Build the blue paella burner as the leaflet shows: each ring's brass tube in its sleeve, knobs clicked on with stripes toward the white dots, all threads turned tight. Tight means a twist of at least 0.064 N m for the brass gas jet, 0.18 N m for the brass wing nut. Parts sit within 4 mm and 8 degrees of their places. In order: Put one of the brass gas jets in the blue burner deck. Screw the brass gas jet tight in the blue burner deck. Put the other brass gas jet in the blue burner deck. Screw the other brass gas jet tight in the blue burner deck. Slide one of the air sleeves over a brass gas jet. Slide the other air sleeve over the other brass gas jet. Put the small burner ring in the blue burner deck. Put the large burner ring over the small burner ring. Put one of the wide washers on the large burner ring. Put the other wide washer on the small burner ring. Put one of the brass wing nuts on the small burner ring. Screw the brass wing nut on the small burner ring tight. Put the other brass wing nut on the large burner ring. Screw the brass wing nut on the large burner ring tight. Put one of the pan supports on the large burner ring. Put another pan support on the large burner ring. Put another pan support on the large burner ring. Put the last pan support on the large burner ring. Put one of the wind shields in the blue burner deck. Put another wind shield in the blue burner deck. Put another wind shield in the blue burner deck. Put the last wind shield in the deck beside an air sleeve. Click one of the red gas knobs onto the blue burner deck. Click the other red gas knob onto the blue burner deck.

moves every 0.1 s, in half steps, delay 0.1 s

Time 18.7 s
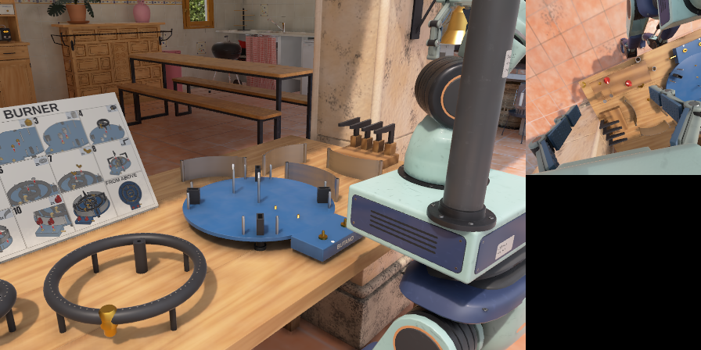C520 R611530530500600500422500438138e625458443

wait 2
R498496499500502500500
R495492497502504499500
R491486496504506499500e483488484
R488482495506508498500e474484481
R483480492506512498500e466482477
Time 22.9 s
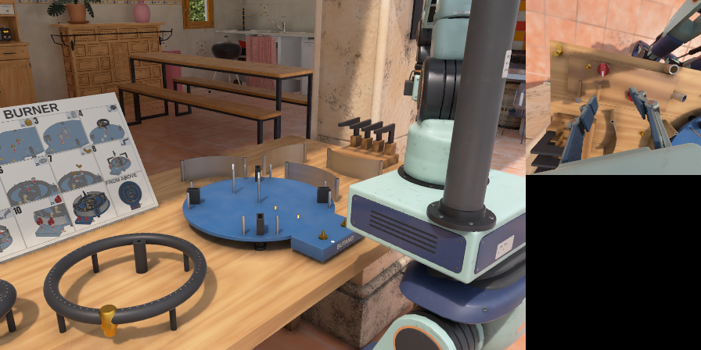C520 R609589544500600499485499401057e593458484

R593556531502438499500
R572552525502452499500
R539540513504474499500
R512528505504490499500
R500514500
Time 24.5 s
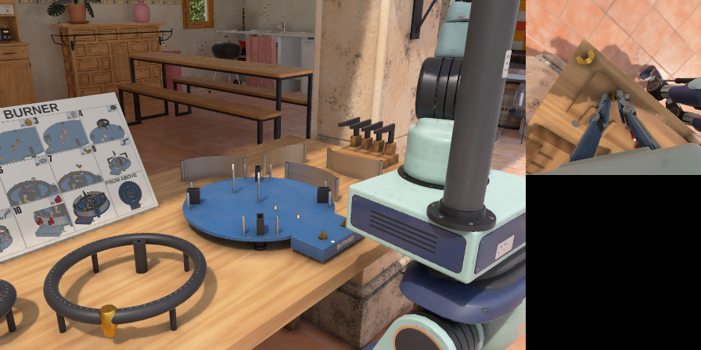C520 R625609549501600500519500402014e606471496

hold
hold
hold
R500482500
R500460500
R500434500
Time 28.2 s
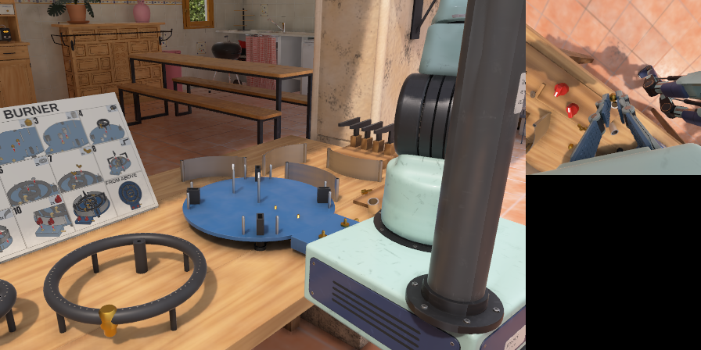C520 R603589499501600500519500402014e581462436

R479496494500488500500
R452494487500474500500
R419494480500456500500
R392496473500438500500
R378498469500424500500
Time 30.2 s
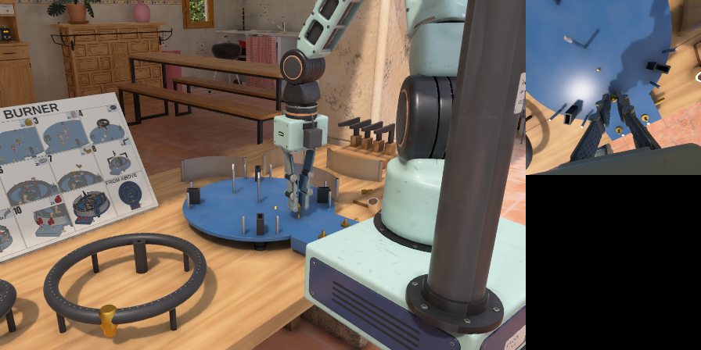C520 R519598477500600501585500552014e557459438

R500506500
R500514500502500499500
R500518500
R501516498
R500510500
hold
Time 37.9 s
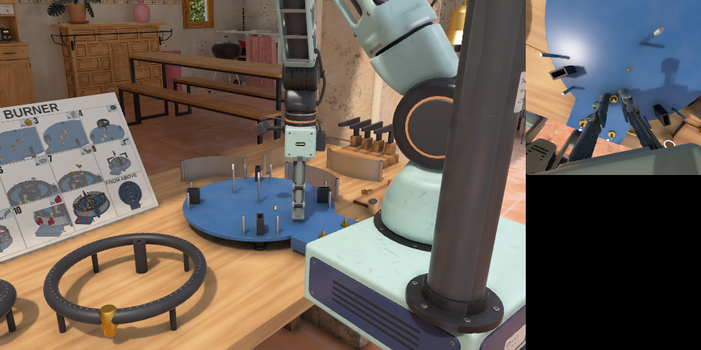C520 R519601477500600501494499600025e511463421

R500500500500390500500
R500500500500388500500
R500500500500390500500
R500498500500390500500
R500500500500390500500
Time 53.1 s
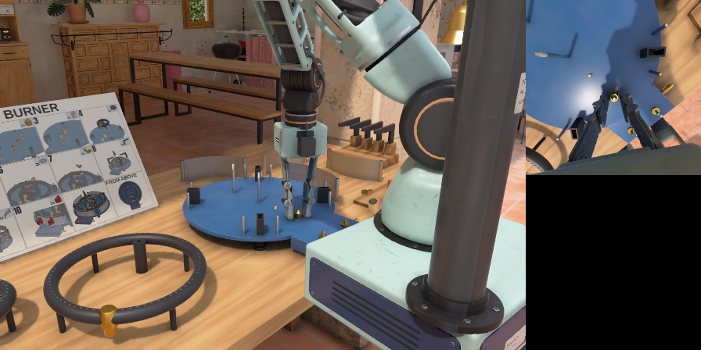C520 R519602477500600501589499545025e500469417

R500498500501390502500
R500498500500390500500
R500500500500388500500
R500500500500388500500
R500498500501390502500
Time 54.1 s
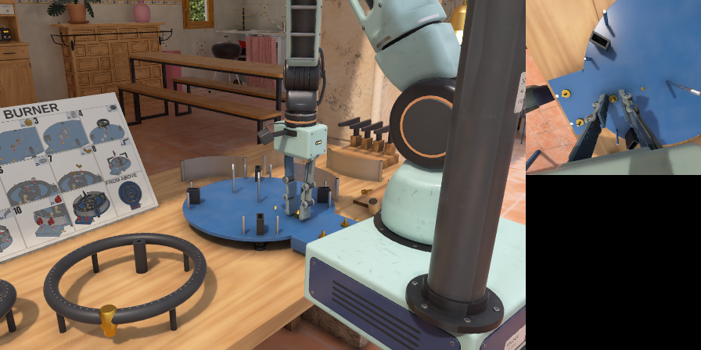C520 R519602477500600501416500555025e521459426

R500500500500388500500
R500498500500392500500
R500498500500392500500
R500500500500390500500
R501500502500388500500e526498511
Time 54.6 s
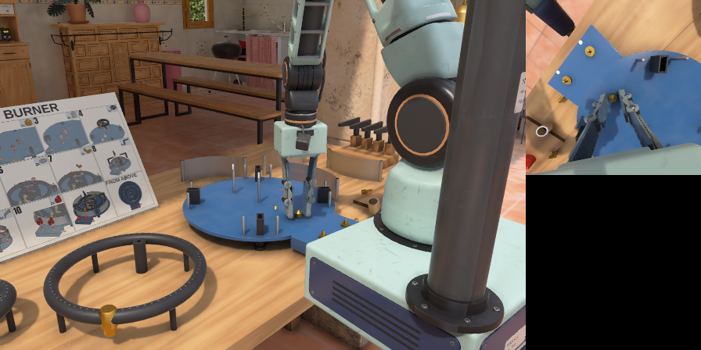C520 R519601477500600501407501464025e529458429

R500500500500388500500
R500500500500390500500
R502500499500392500500
R500500500500390500500
R500500500500388500500
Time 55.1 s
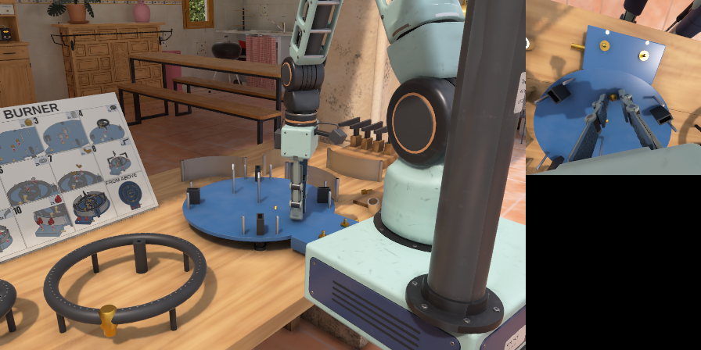C520 R519602477500600501484501401025e537457432

R500500500500388500500
R500500500500390500500
R500500500500392500500
R501500502500390500500
R501500502500416500500
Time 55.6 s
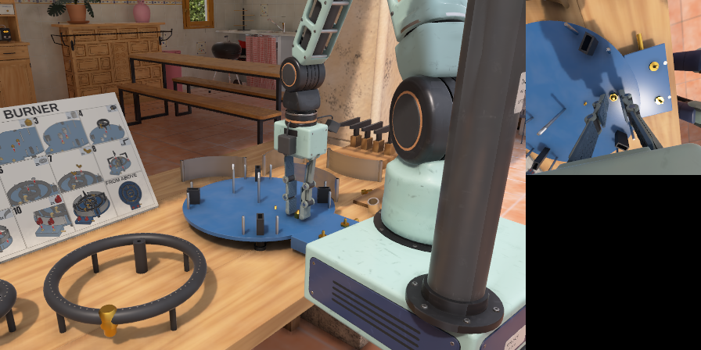C520 R519602477500600501578501438025e545458436

R500500500500458500500
hold
hold
hold
R500500500500500500474
hold
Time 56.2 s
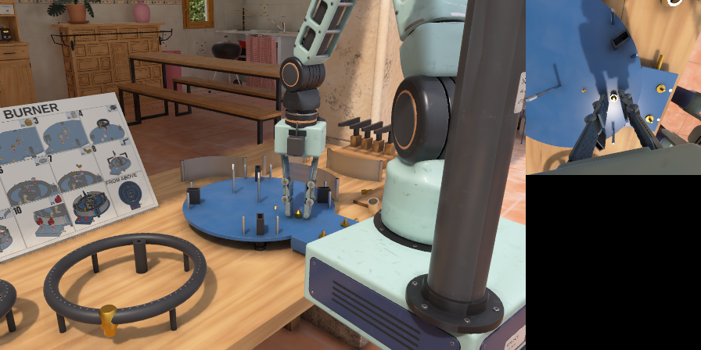C520 R519602477500600501596500472025e549458437

hold
hold
hold
hold
R498500501500526500500
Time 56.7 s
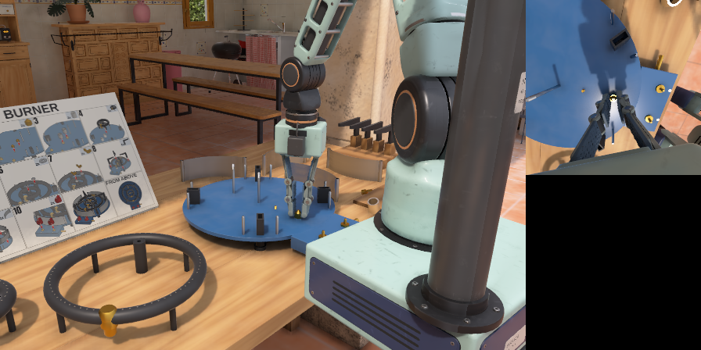C520 R519602477500600501596500472014e549458437

R498500501500574500500
R498500501500608500500
R498500501500616500500
R498500501500616500500e460498485
R498500501500616500500
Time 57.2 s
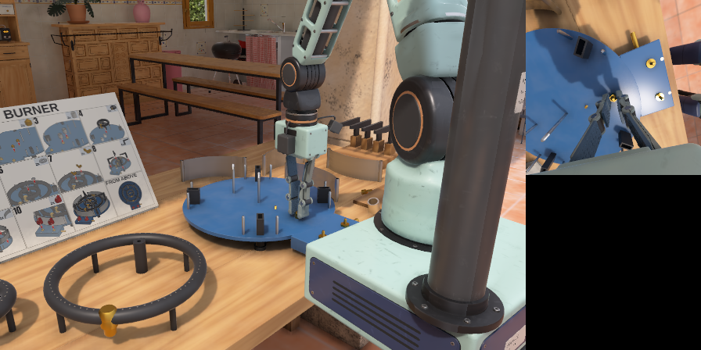C520 R519602477500600501556501417014e543458435

R498500501500618500500
R498500501500620500500
R498502501500620500500
R498502501500618500500
R498502501500618500500
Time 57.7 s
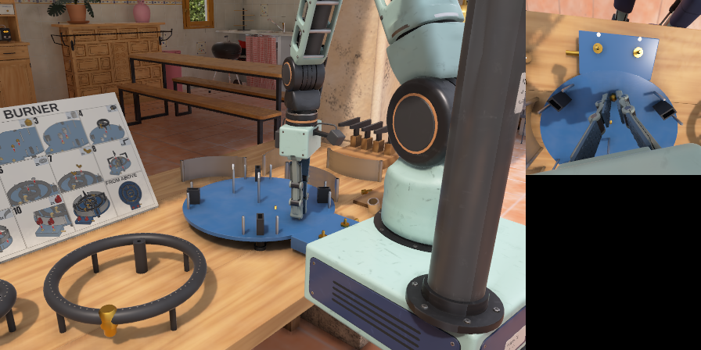C520 R519602477500600501451501413014e534458431

R498502501500618500500
R498502501500618500500
R498502501500618500500
R498502499500618500500
R498502499500618500500
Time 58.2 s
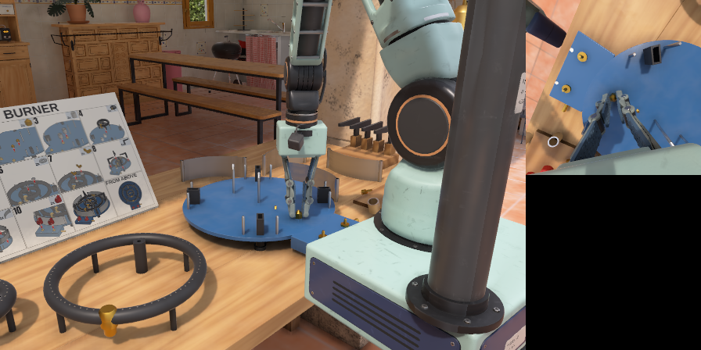C520 R519602477500600501401500515014e523459427

R498502499500618500500
R498502499500618500500e453514482
R498502499500616500500
R498502499500618500500
R498502499498616501500
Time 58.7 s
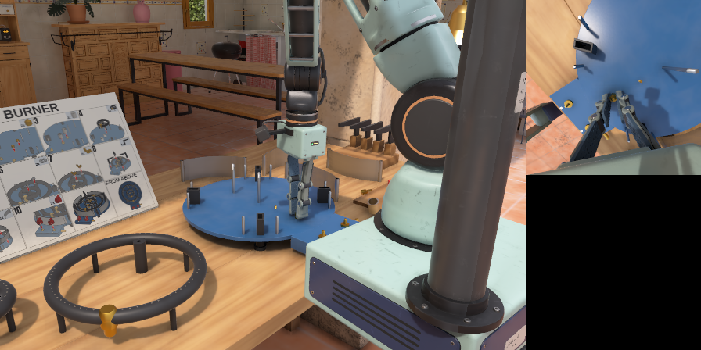C520 R519601477500600501470499595014e512462422

R498502499498616501500
R498502499499618498500
R498502499499616498500
R498502499500604500500
R497502497500578500500
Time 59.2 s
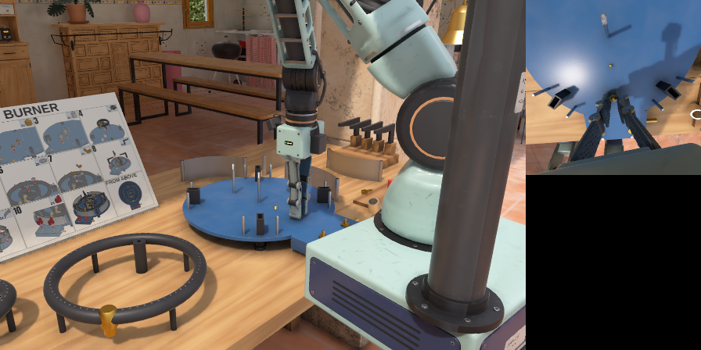C520 R519601477500600501571499571014e502468418

R497502497498558501500
R497502497498554501500
R499502496498542501500
R499502496500522500500
hold
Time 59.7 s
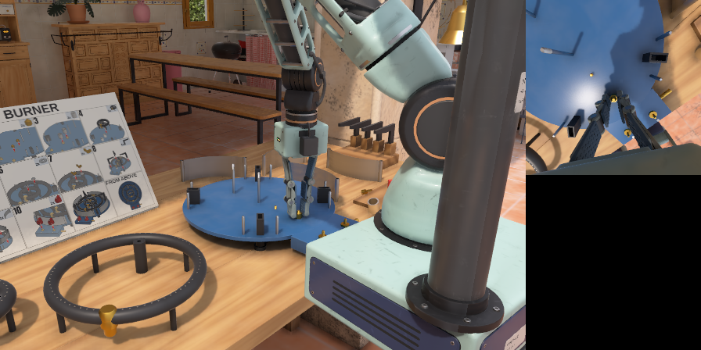C520 R519601477500600501596500530016e497471416

hold
R499502496498500501510
hold
hold
hold
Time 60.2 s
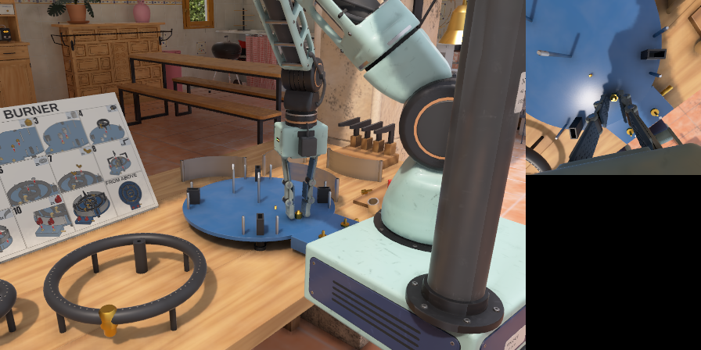C520 R519602477500600501596500528026e497471416

R500498500
R500480500500498500500
R501460504500492500508
R510446520500474500500e518480489
R520444546500454500500e526484511
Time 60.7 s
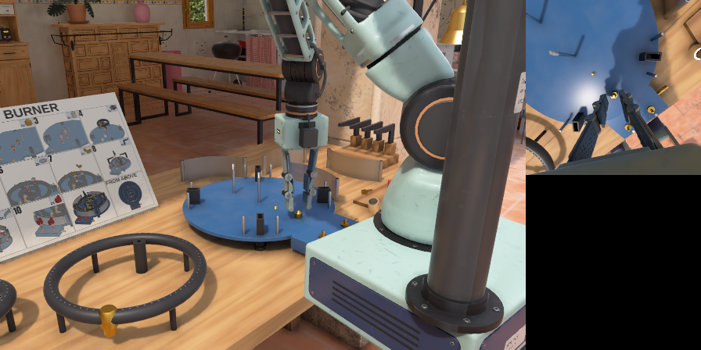C520 R519596477500600501594500533030e499469414

R531462578499434498500
R544482606499416498500
R548496615498408501500
R549498617501404502500
R548500615502402501500
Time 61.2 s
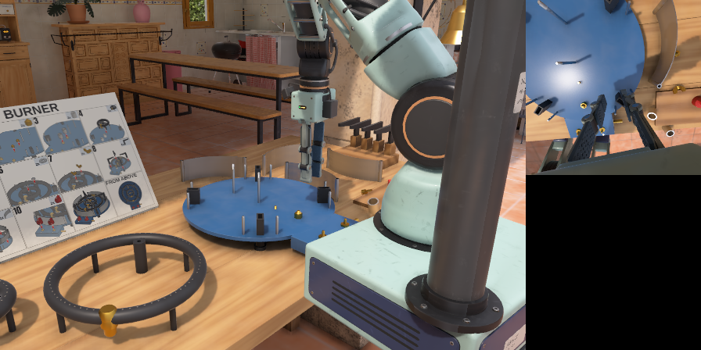C520 R531588505501600500540500592034e510471434

R546500616502402499500
R546500616502402499500
R546504616502404501500
R544520608502410501500
R537538591502422501500
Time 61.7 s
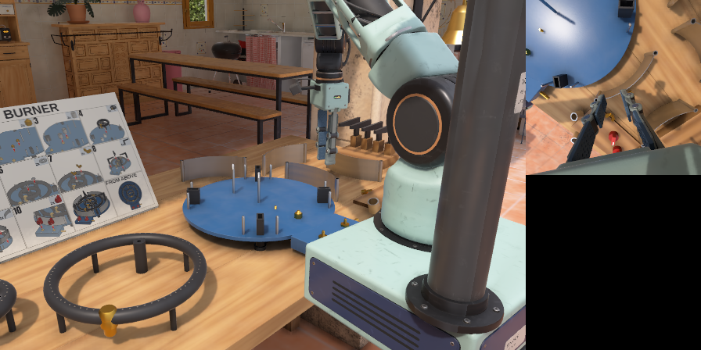C520 R543590536502600500454501589034e526484457

R524556560502436501500
R511564530502452501500
R501554512502472501500
R499536504502490501500
R498516501
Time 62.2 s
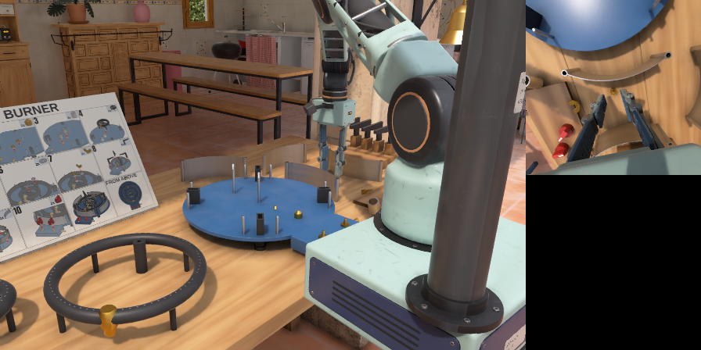C520 R546603545501600500424501565034e533495466

R499504498502500499500
hold
R500500500
R500502500500496500500
R498510499500480500500e497506503
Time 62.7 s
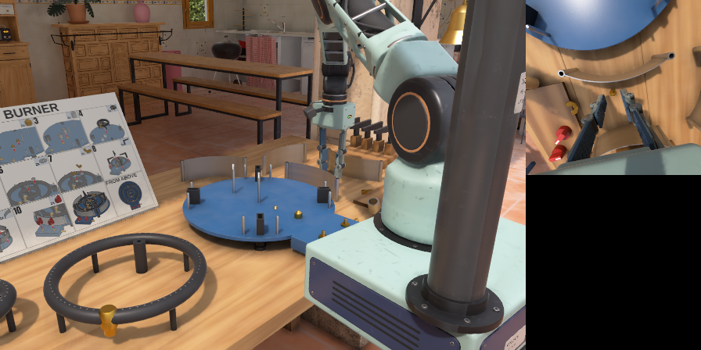C520 R546604545501600501424500565034e532495466

R497518497500466500500
R499522498500474500500
R502522499
R500520500
R498514501500500500466
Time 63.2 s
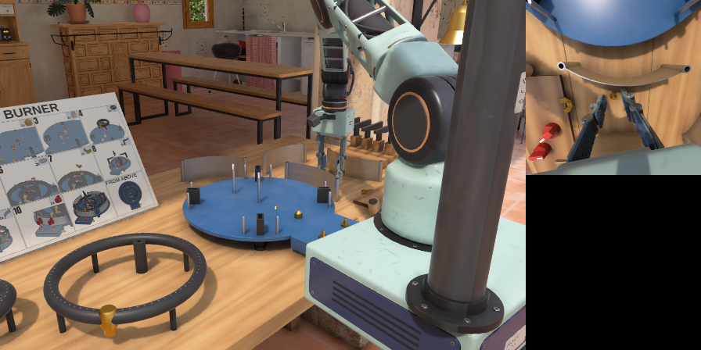C520 R546609545501600501413500550034e533497467

R498508501
hold
hold
hold
hold
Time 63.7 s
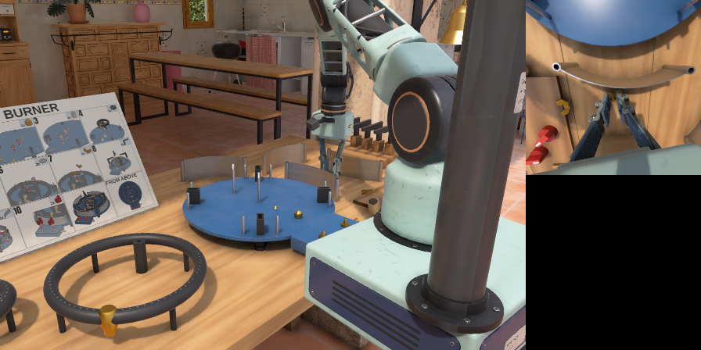C520 R546611545501600501413500550014e532498468

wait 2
R502476499
R499450498
R494416493
R490402486
R485412477498494499500
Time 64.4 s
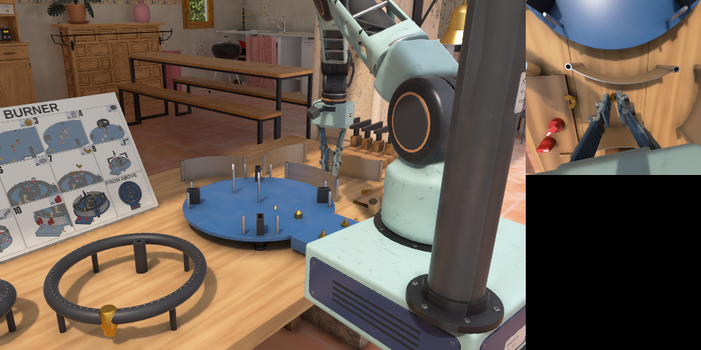C520 R545600544501600502413500550014e532492465

R481438472498484499500
R478460469498456501500
R475472464498428501500
R471484458498408501500
R469494457498398501500
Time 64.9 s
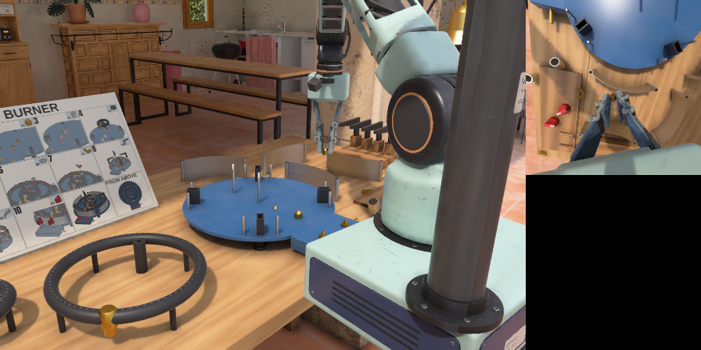C520 R540584536501600501402501520014e532478455

R471500457500396500500
R471500458500396500500
R471500458500394500500e510474476
R472500460498396499500
R472500460498396499500
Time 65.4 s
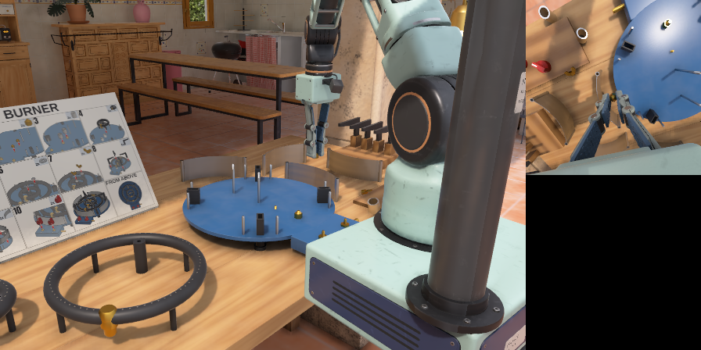C520 R533584524501600502428502430014e536469448

R472500460498394501500
R474500460498396501500
R472500462500394500500
R472500460500394500500
R472498460498396501500
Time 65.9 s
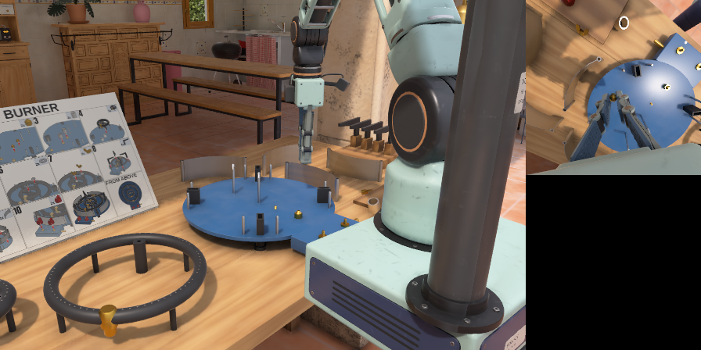C520 R525584514501600501519501402014e541464443

R474498460498396501500
R474500460498394501500
R471500458499396502500
R469500457499396502500
R468504455500396500500
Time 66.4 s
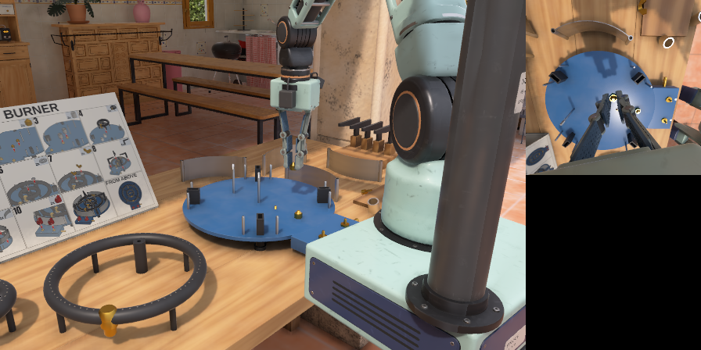C520 R516584501500600501596500472014e547459438

R468508455500400500500
R472514460500418500500
R477522465498442501500e510504507
R481540472498470501500e514516525
R485556477e505522532
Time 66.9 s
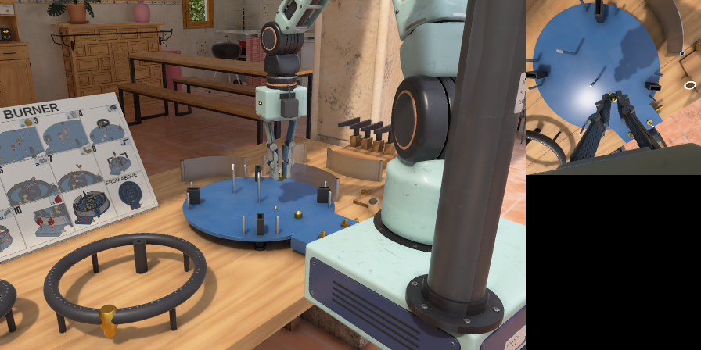C520 R509588490501600501589499545014e549460439

R490550488501500502500e495520526
R494534495e494514516
R500516500e496506509
R500504500500500500500e499502502
hold
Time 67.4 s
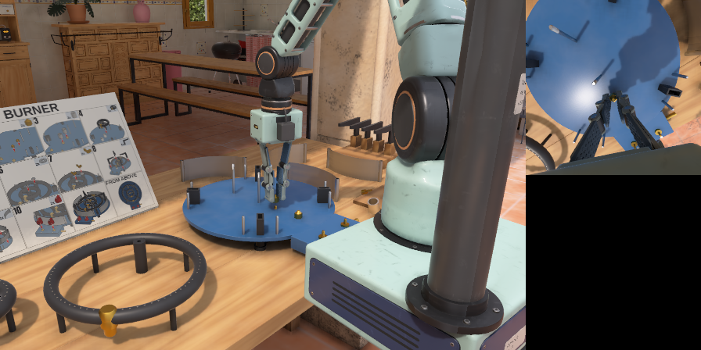C520 R507598488500600501589500546014e548463444

R500500500
hold
R502508499502500499500
R502514499502500501500
R500516500
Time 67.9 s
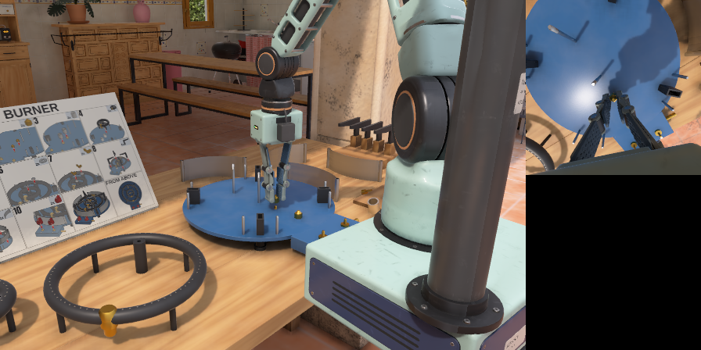C520 R507598488500600501589499546014e548463444

R500516500
hold
hold
hold
hold
R500502500500546500500
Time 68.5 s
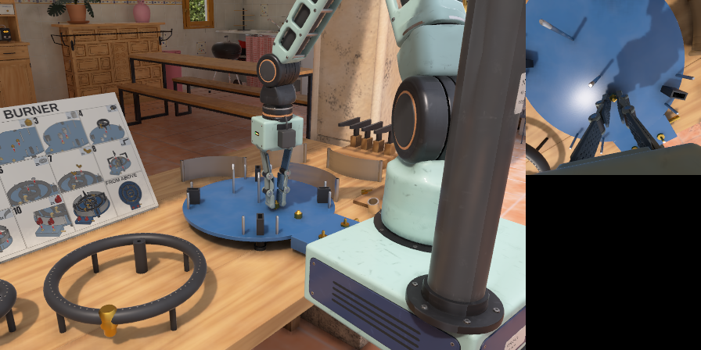C520 R507601488499600502589500546014e548465445

R500502500498596499500
R498502501498614499500
R500502500499616498500
R500500500500616500500
R500500500500616500500
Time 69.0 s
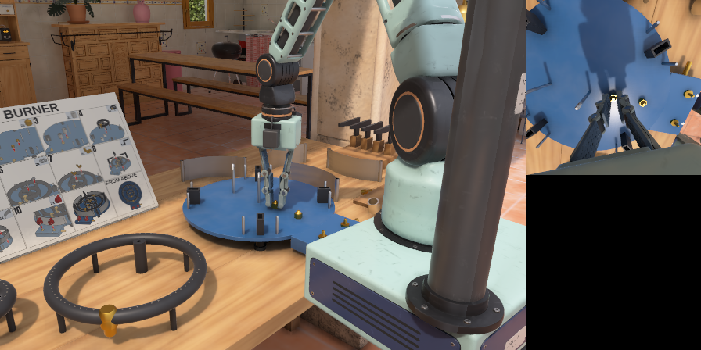C520 R507601488500600501592500461014e541463442

R498500501500614500500
R498500501499614498500
R498500501499614498500
R500500500500612500500
R500500500500614500500
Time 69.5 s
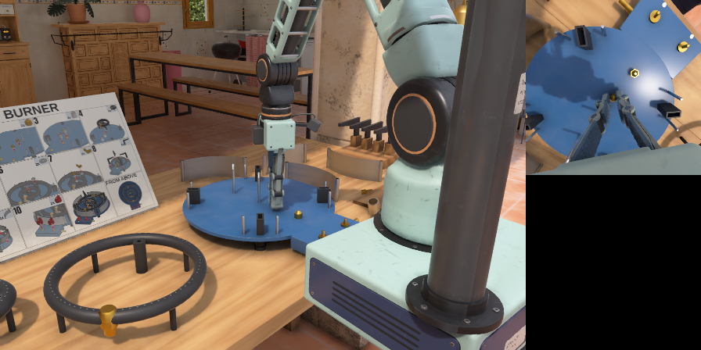C520 R507601488500600501498501400014e530463437

R500500500500614500500
R500500500502614499500e459504481
R500500500500614500500
R501500502500612500500
R500500500499614498500
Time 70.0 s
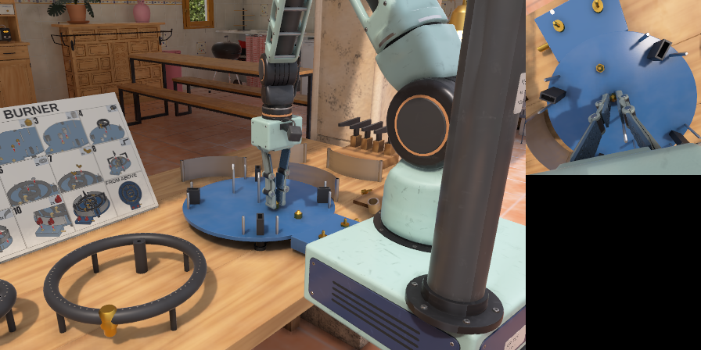C520 R507601488500600501416500445014e523463433

R500500500499614498500
R500500500502614499500
R500500500502612499500
R500500500500614500500
R500500500500614500500e457518481
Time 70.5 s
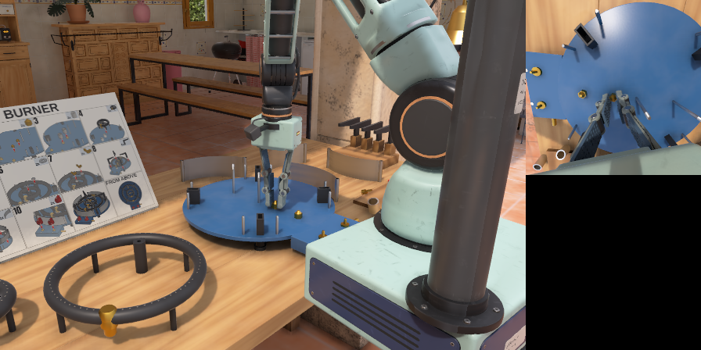C520 R507601488500600501417500556014e512466428

R500500500500616500500
R500500500501614498500
R500500500501614498500
R500500500500614500500
R500500500500612500500
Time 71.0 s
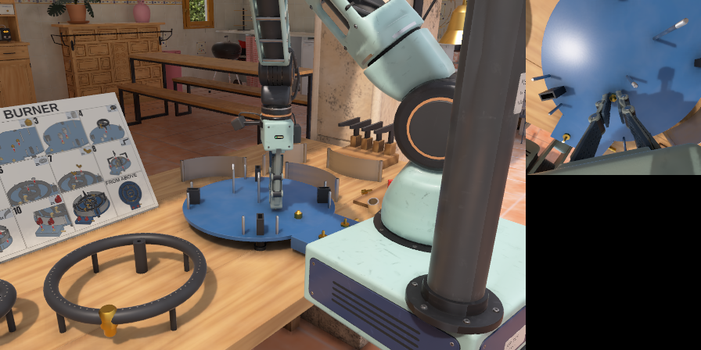C520 R507601488500600501511499599014e501471423

R500500500502614499500
R500500500501616498500
R500500500499616498500e457536481
R500500500500614500500
R500500500502612499500
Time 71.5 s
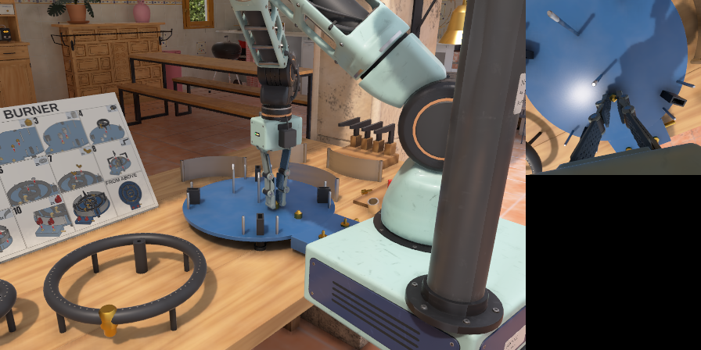C520 R507601488500600501588499547014e492478419

R500500500501606498500
R500500500501566498500
R500500500500524500500
R500500500500504500500
hold
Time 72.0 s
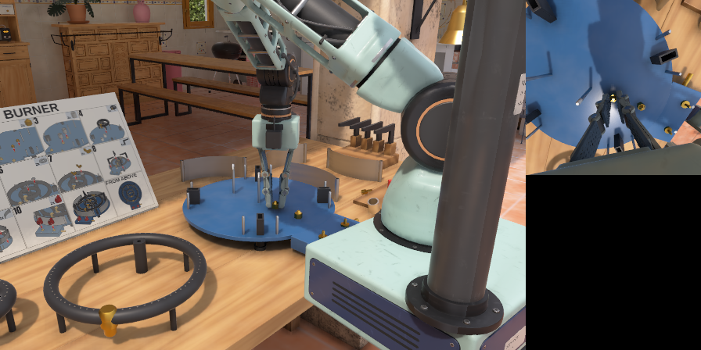C520 R507601488501600501599499487014e486483416

hold
R500500500501500502511
hold
hold
hold
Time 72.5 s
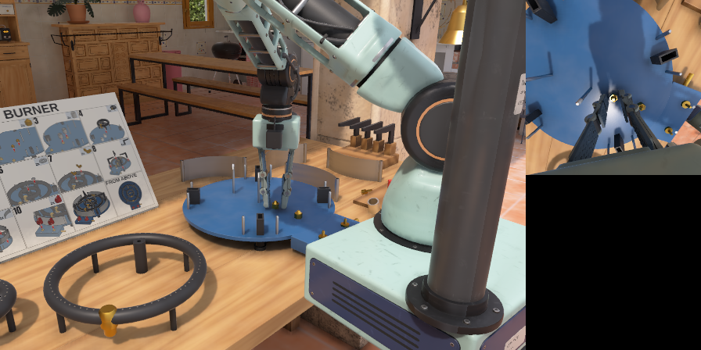C520 R507601488500600502599500487025e487483416

R500500500500492500500
R500500500499454498500e506494505
R500500500499414498500
R501500502500392500500
R500500500498390501500
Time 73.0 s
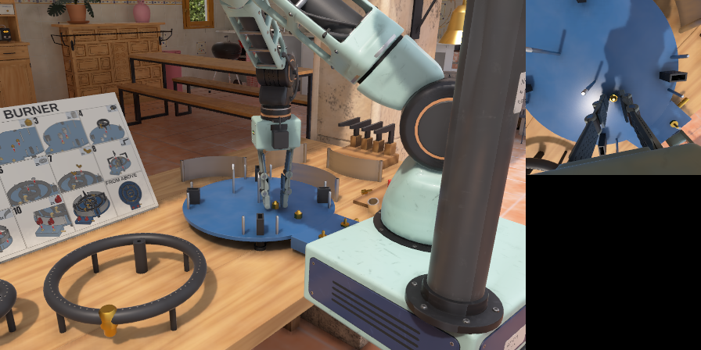C520 R507601488501600502592499540025e491479418

R500498500500388500500
R500498500500388500500
R500500500500388500500e534476515
R500500500500388500500
R500500500500388500500
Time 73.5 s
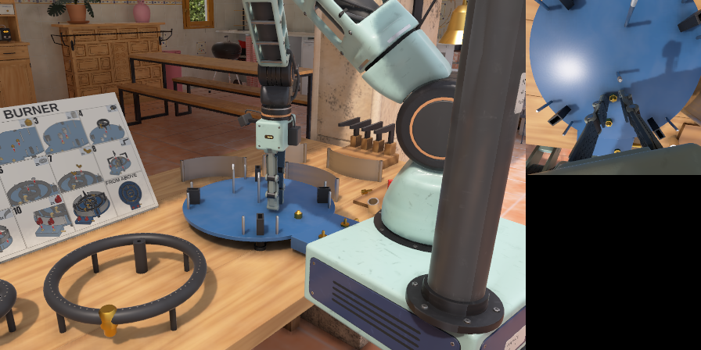C520 R507601488501600501521498598025e498473422

R500498500498390501500
R500500500498388501500
R500500500500390500500
R500500500500390500500
R500500500500388500500
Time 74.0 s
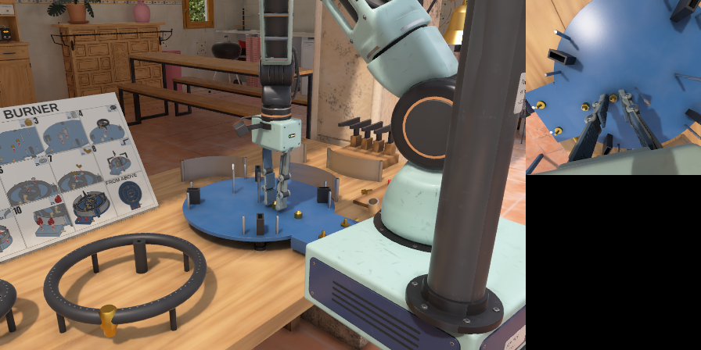C520 R507601488501600501419500559025e511467428

R500500500500390500500
R500500500500390500500e531490514
R500500500498390501500
R500500500498390501500
R501498502500388500500
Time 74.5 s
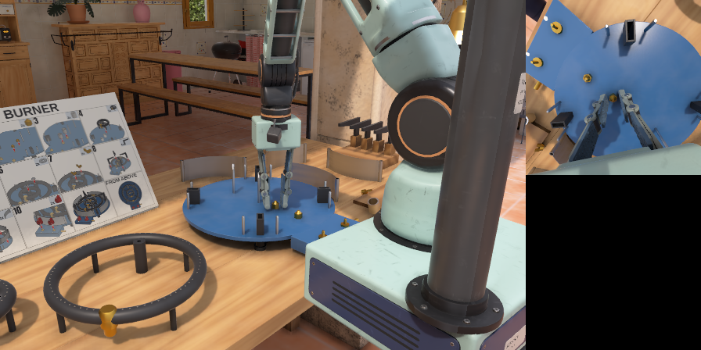C520 R507601488501600501405501470025e518464431

R500498500500388500500
R499500498500390500500
R500502500500390500500
R500500500500390500500
R500500500500390500500
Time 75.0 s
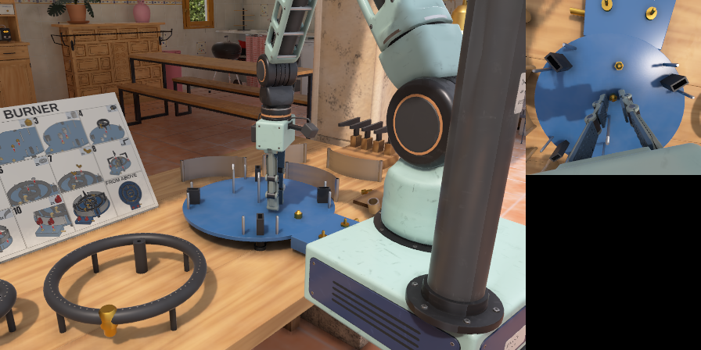C520 R507601488501600501479501402025e527463436

R500500500498390501500e529500514
R500500500498390501500
R500500500500390500500
R502500499500388500500
R500500500500390500500
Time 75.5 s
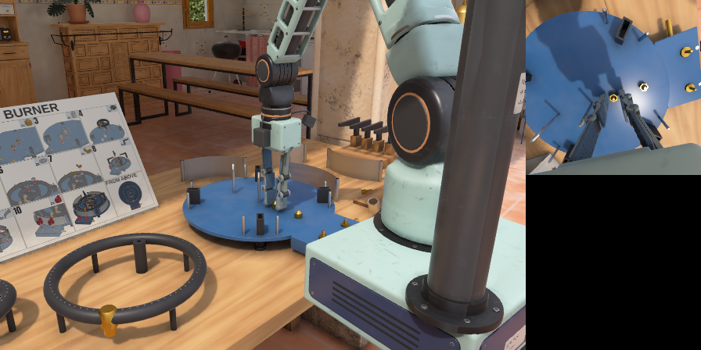C520 R507601488500600501574500433025e536463440

R500500500500398500500
R500500500500438500500
R500500500500478500500
hold
hold
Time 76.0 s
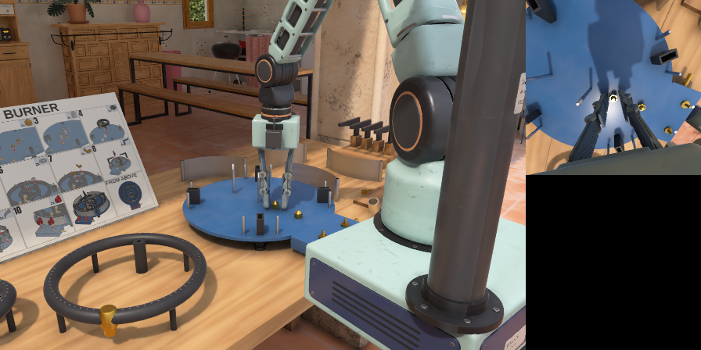C520 R507601488501600501599499486025e542464443

R500500500500500500474
hold
hold
hold
hold
hold
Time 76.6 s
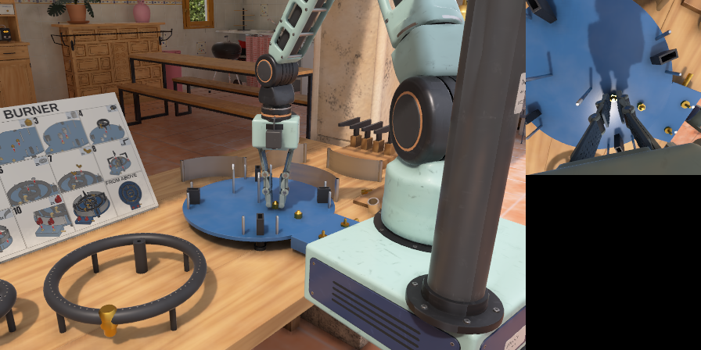C520 R507601488501600501599499486014e542464443

R500500500500526500500
R500500500500570500500
R500500500500600500500
R500500500500610500500
R500500500500612500500
